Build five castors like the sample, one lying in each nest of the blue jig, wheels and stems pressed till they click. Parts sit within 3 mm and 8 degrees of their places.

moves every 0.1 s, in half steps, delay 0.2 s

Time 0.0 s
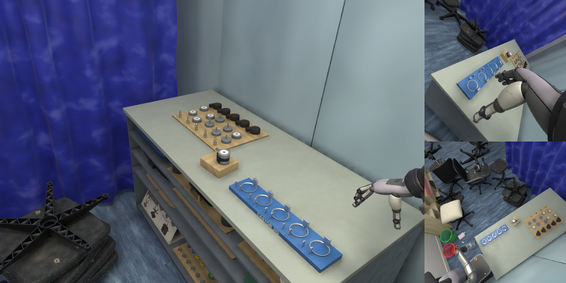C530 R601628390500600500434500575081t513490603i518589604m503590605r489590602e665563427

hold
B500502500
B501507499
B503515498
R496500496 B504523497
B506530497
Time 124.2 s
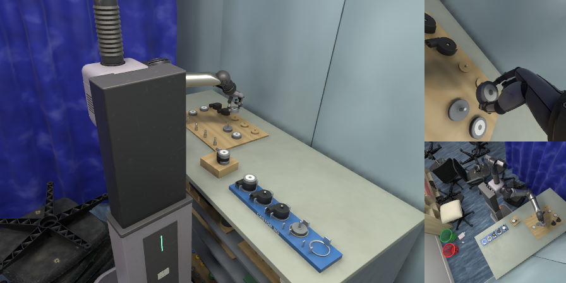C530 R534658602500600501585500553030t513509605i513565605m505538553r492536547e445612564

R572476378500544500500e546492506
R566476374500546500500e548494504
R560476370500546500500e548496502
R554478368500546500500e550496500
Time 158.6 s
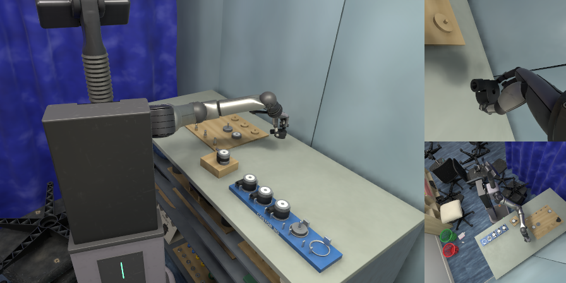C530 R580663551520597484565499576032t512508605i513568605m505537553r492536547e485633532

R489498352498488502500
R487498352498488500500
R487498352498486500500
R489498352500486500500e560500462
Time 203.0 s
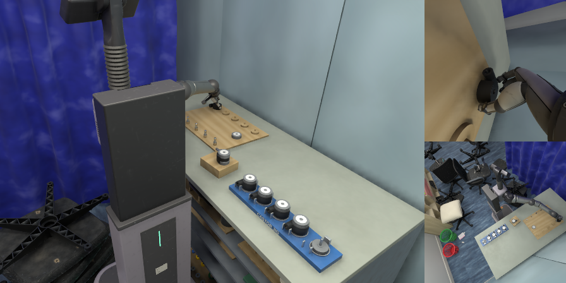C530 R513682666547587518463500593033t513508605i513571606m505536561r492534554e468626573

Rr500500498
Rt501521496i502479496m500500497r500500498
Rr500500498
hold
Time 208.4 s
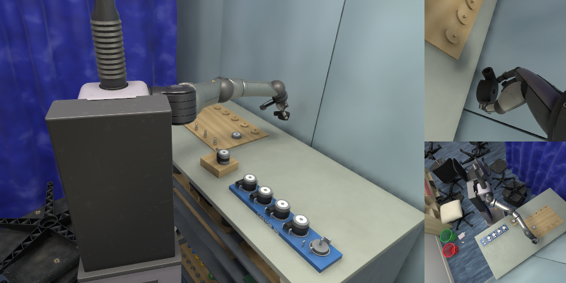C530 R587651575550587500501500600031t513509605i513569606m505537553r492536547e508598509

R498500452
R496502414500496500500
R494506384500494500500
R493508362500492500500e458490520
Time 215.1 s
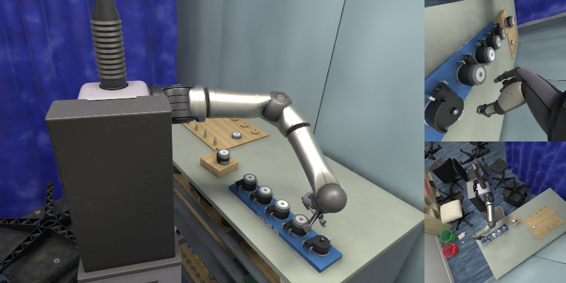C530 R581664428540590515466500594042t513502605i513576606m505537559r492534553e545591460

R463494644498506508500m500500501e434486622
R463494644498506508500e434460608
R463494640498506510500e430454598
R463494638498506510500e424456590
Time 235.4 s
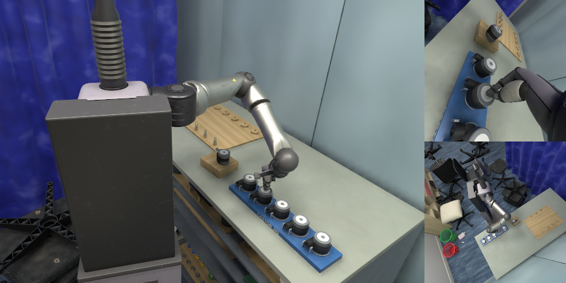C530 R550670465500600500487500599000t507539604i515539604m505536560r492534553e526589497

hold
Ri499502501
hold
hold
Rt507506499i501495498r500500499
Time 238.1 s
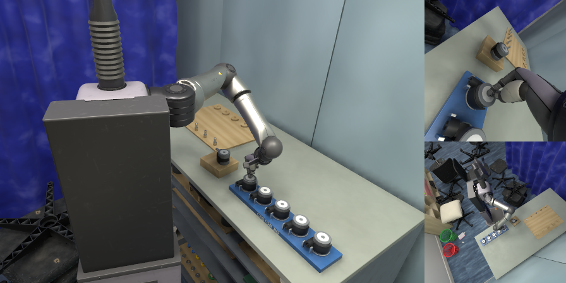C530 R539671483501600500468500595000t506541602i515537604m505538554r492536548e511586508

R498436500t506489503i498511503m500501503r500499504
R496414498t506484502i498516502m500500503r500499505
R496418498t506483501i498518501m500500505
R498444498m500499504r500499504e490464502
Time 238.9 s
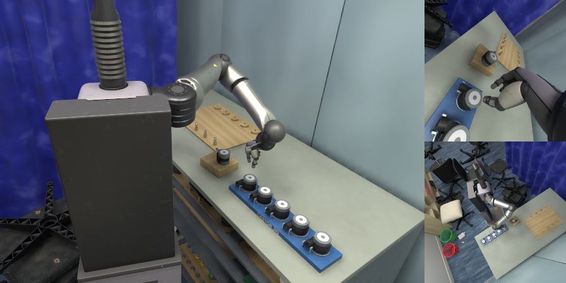C530 R539657483500600500468500595012t513522604i513557605m505537561r492534555e506579510

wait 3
R498500498
hold
R498500498
hold
hold
B503502504
B510507516
B519516534
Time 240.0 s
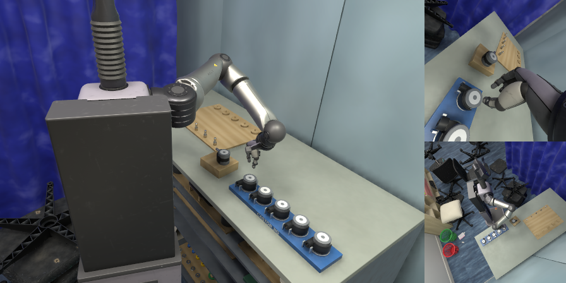C530 R539656483500600500468500595014t512521604i513558605m505537562r492534556e506578510

B527524550
B533529561
R494498502 B536532566
B536532567
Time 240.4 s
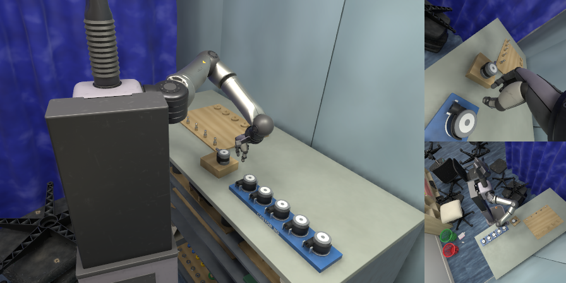C530 R526657496500600500459500591014t512521604i513558605m505537562r492534556e490578521

B533529561
B528524551
B520517536
B510508518
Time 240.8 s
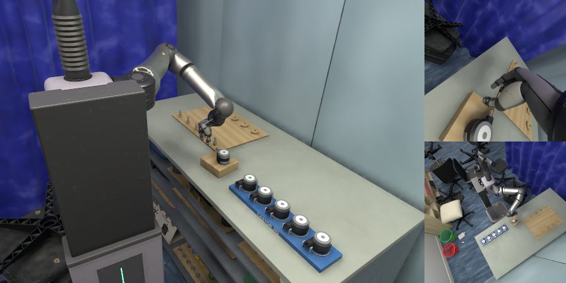C530 R492657522500600500443500582014t512521604i513558605m505537562r492534556e454578539

hold
hold
hold
hold
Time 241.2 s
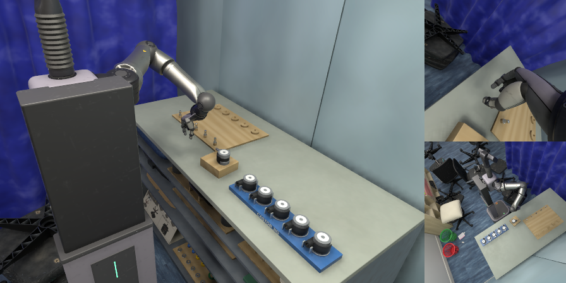C530 R479656530500600500437500578014t512521604i513558605m505537562r492534556e440578544

hold
hold
hold
R496500516
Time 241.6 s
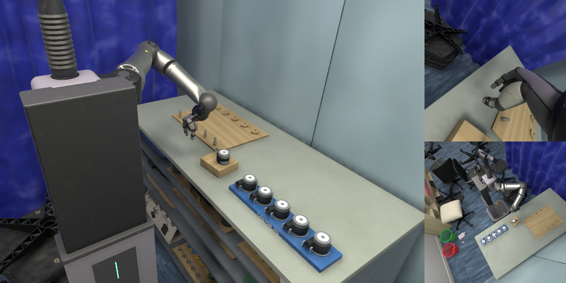C530 R480657529500600500437500578014t512521604i513558605m505537562r492534556e440578544

R492502540
R484504574504500494500
R480506600508502488500
R474506620512504484500
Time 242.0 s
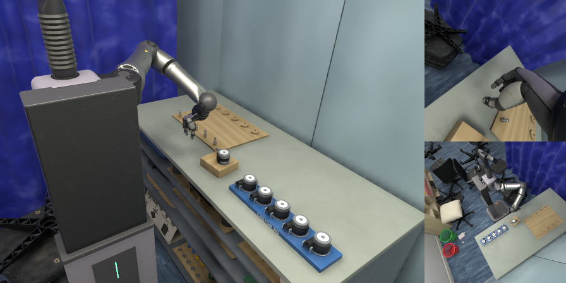C530 R480657532500600500437500578014t512521604i513558605m505537562r492534556e439578544

R474506628514504482500
R472508632516504482500
R474508634516504482500
R472508634516504480500
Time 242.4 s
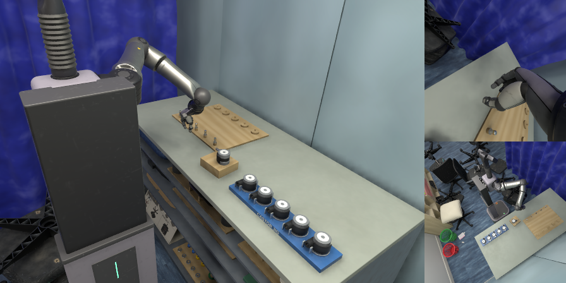C530 R476658549507600505438501579014t512521604i513558605m505537562r492534556e430575543

R472508634516504480500
R472508634516504480500
R472508634516504480500
R472508634516504480500
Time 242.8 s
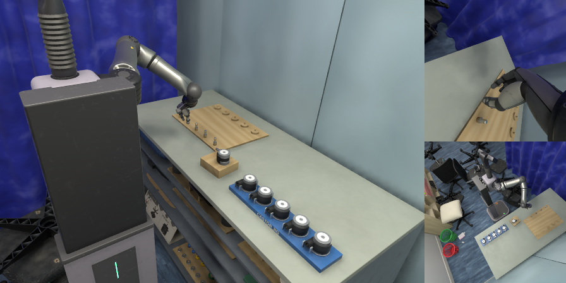C530 R473660572518598513440501580014t512521604i513558605m505537562r492534556e421574542

R472508634516504480500e478536500
R472508632514504480500e486542502
R472510632514502480500e496550504
R472510632514502480500
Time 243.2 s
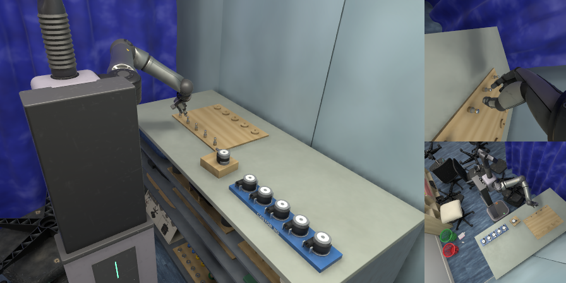C530 R469661594529594520442500581014t512521604i513558605m505537562r492534556e417578542

R474514632516504480500
R476524626516504480500
R480538612514504480500
R486546578510502486500
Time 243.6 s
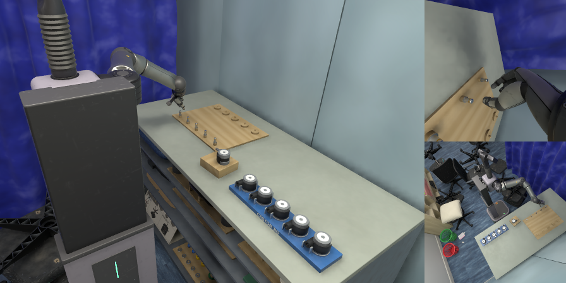C530 R464663616539588526443501582014t512521604i513558605m505537562r492534556e417586543

R494546544508500490500
R498532516
R500516504
hold
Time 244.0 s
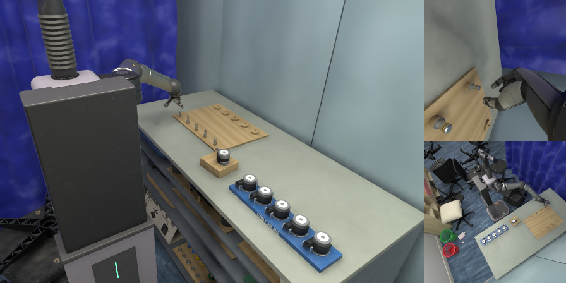C530 R462670632547583531445500583014t512521604i513558605m505537562r492534556e423597543

hold
hold
hold
hold
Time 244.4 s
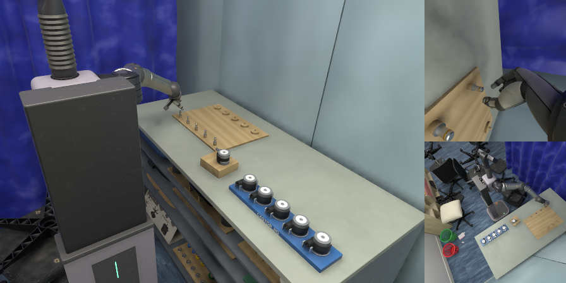C530 R462672632548582532444500583014t512521604i513558605m505537562r492534556e424600543

hold
R500496496
hold
R500496496
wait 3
R498506498
R496516498
R496528500
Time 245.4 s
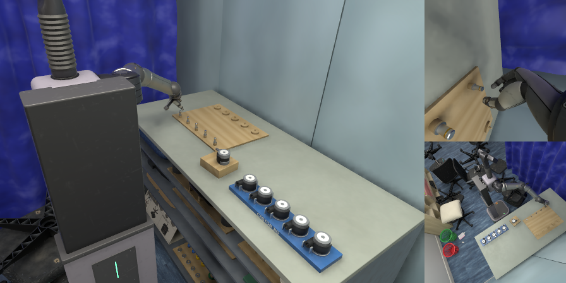C530 R462672632547582532444500583014t512521604i513558605m505537562r492534556e424599543

R496536500t500502500i500499500
R498536498t501506499i501494499m500500499r500500499
R498528498t500501500i500499500m499500500r499500500
Rt500501500i500499500m500500501r499500500
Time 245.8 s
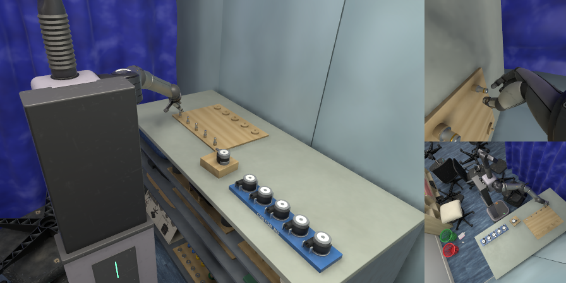C530 R461676632548582532444500583013t512521604i513557605m505537562r492534556e426602543

R498506498m500500501r500500501
Rr501500500
Rt500503500i500496500
Rt500505500i500495500
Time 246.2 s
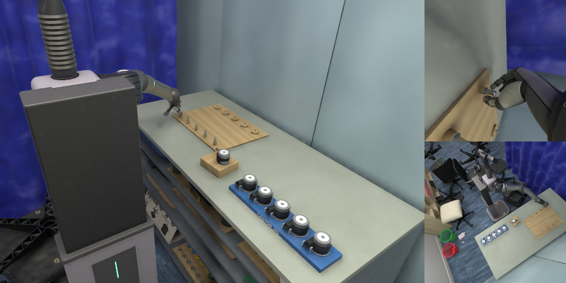C530 R461680632548582532444500583010t513523604i513555605m505537563r491534555e428606542

Ri500495500
Rt500504500i500495500
Rt500504500i501495500
Rt500504500i501494500
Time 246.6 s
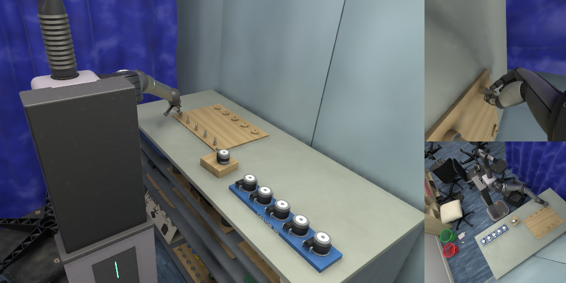C530 R461680632548582532444500583004t513527604i513551606m505537563r492534555e428606542

Rt500502499i501496499m500500499
Rt501507498i501493497m500500497r500500498
hold
Rt500507498m500500497r500500497
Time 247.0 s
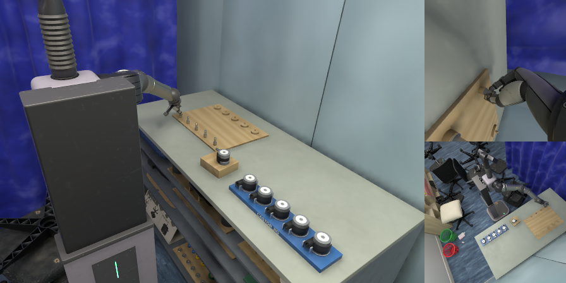C530 R461680632547582532444500583002t513528605i514549606m505537563r492534555e428606542

Rt500506499i500494499m500500497
Rr500500498
Rm500500498
Rr499501499
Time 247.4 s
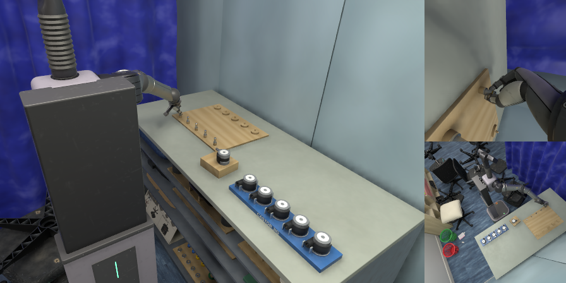C530 R461680632548582532444500583001t513529605i513549606m505537559r492534553e428606542

hold
R500486498
R500466498
R504438492498508502500
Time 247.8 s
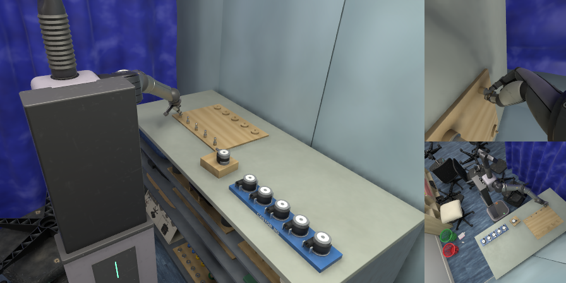C530 R461680632547582532444500583001t513529605i513549606m505537557r491535551e428606542

R508410478494522508500e454418508
R520402454492534514500e448404506
R532414426492542518500
R546440402492546520500
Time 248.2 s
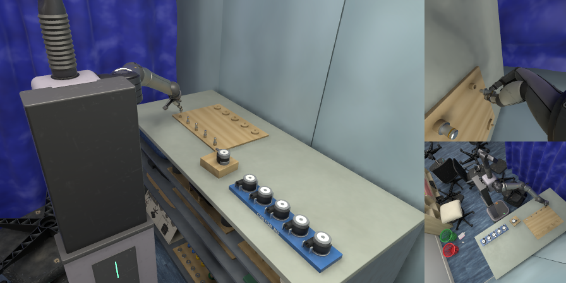C530 R462671631547584528450500586001t513529605i513548606m505537557r491535551e424599543

R554466388492546522500
R556484380494546522500t501507498i501493498r500500499
R558494376494546524500i501492497m500500499
R556496376496546524500t501508497m500500498r500500498e500456494
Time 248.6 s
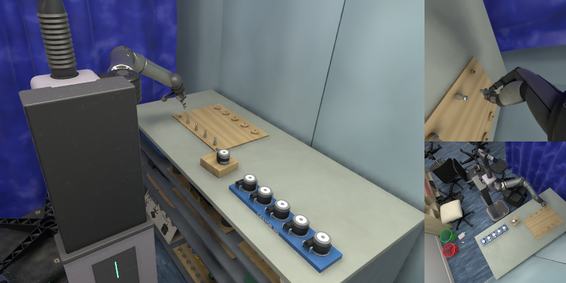C530 R469661616542590513472500596001t513529605i513548606m505537557r491535551e416584542

R558496376498546522500t501509497i501491497e508462496
R558498376498548522500t501507498i501493498e516468498
R558498376500546522500i501494498e524470500
R558498374502546522500t501505498i501494498e530470500
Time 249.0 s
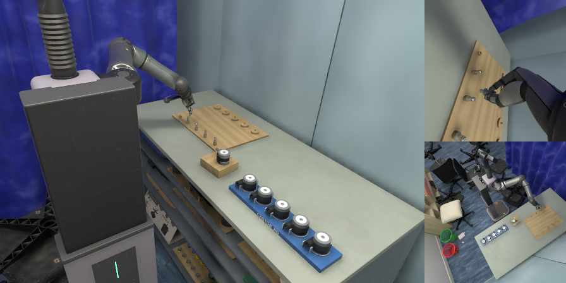C530 R479661596532595501498499600001t513529605i513548606m505537556r491535549e416576541

R558498374504546522500m500500501r500500501e540474502
R558496374506546522500e548476502
R558490376506546522500i501495498e554478502
R558482374508546522500
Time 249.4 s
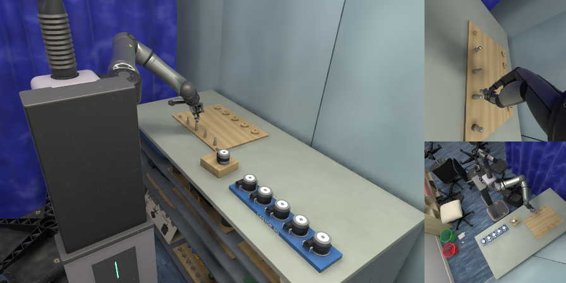C530 R488661575519598496524499597001t513529604i513548606m505537556r491535550e420571541

R558472374510546522500
R558464372510546520500
R558462374512546520500
R556468374512546518500
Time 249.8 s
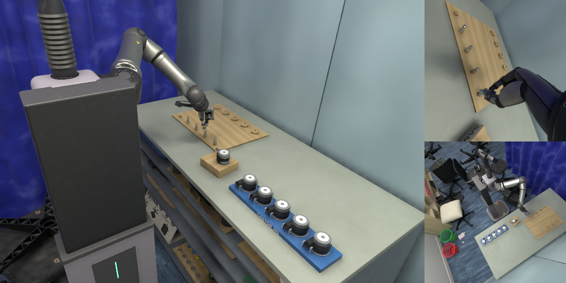C530 R498658555506600497548499587001t513529604i514548606m505537556r491535550e429567542

R556478372514546518500
R556488372516546516500e596510484
R556494372516546514500
R544498394514538512500
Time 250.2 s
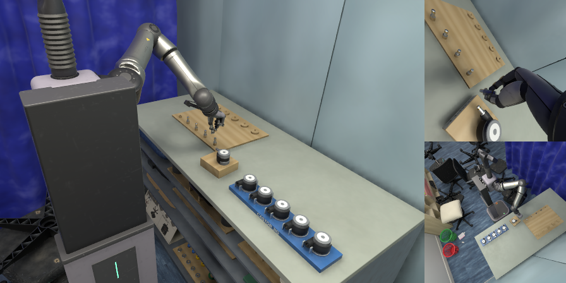C530 R507653535495600505569500572001t513529604i514548606m505537556r491535550e443562539

R528498432
hold
R502498490502504500500
hold
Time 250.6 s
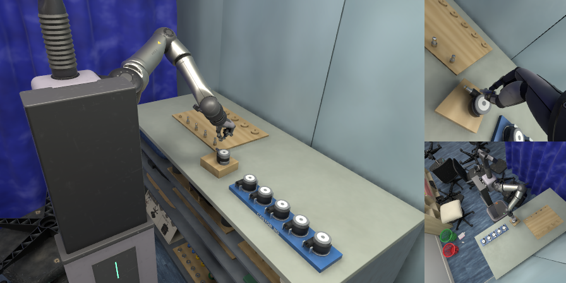C530 R514653520490599513582500557001t513529604i514548606m505537556r491535550e456564537

hold
R514500460506514504500
R530502422512528508500
R546504388518540510500
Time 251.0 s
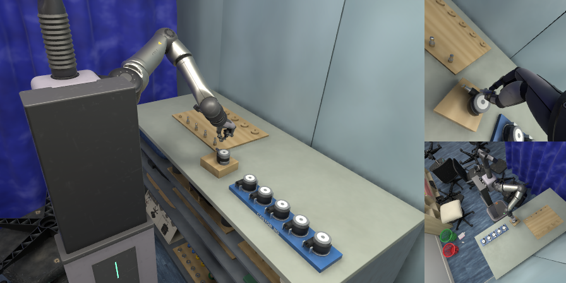C530 R514653519491599514583500556001t513529604i514548606m505537556r491535550e458565536

R552502376520544508500
R554504372520546508500
R552510372522546506500
R550520372522546506500
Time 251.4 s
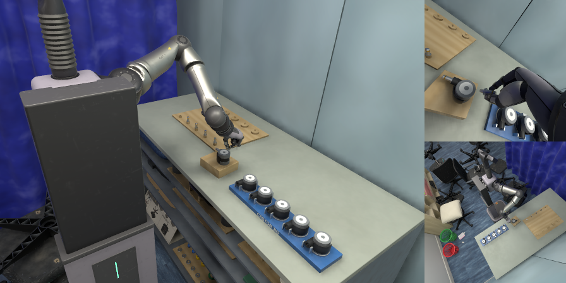C530 R522654503490596526593500538001t513529604i514548606m505537556r491535550e470569532

R550532372522546504500
R550536372522546502500
R550536372522546500500
R550526374522546498500
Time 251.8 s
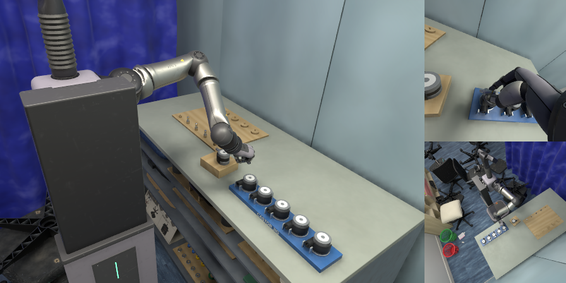C530 R531657483495592539599500513001t513529604i514548606m505537556r491535550e485580521

R550516374522546496500
R550506374522546496500t501507499i501494499
R548502374522548494500i501493498
R548500376522548492500t501508498i501492497
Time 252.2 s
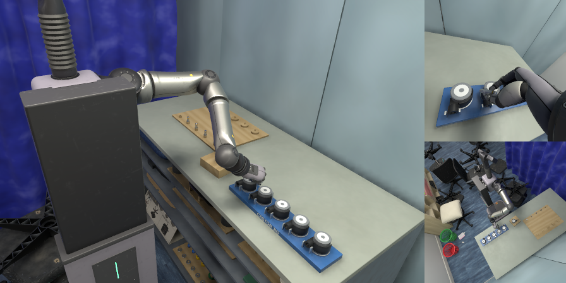C530 R540662462507586551599500487001t513529604i514548606m505537556r491535550e496591506

R548500376522548492500i501491497m500500499r500500499e516546416
R548500376520546490500t501508497m500500498
R548500378520546490500r500501498
R548500378518546488500
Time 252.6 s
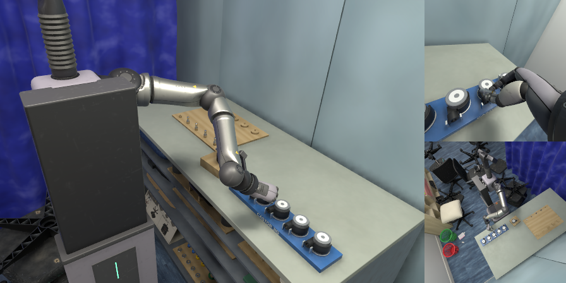C530 R549662442524578557592500461001t513529605i513548606m505537556r491535550e500599492

R548502380518546486500
R546512380518546484500
R544528386516548484500
R536556406514546482500e480544426
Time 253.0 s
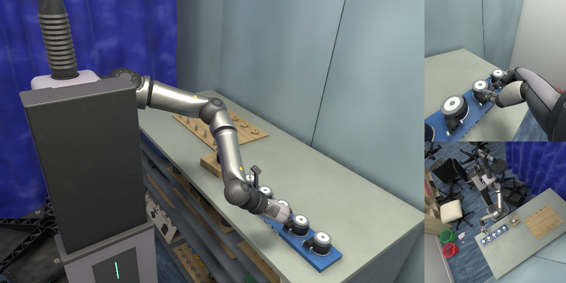C530 R558662422543570557579500439001t513529604i513548606m505537555r491536548e501605478

R528578430514544484500
R514586460510536486500
R506572480506526490500
R500546494
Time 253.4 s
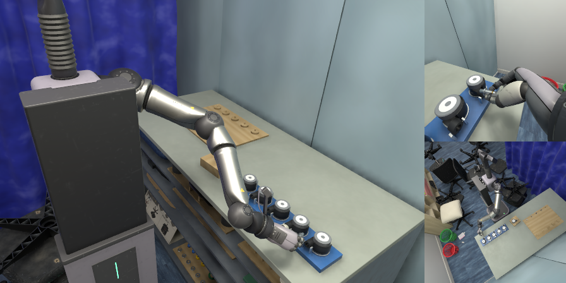C530 R565671407562560550562500422001t513529604i513548606m505537555r491536548e499611465

Rt501507499i501493498
Rt501505499i501495498r500499501
Rm500500501r500499502
Rm500500502
